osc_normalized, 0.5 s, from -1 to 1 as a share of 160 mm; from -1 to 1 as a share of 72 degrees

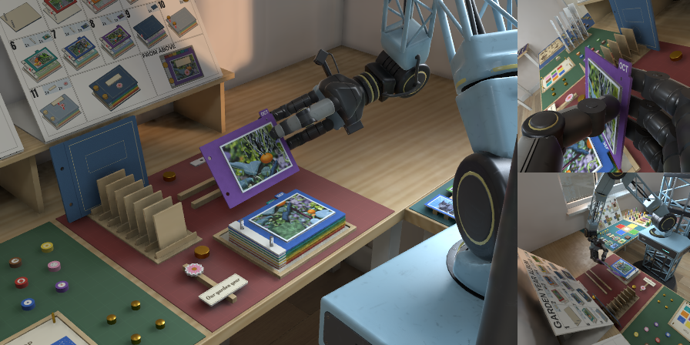R 583 -45 135, 20 95 -25, 76 -31 -56, 0, tips 0 5 168, 30 25 177, 0 25 178, -30 26 177. Camera -335 735 747, 68 -54 -50, -62 -78 0

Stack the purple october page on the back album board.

[-0.346, 0.003, -0.059, -0.087, 0.448, -0.025, 1.00, 0.000, 0.000, 0.000, 0.000, 0.000, 0.000, 0.000, 0.000, 0.000, 0.000, 0.000, 0.000]
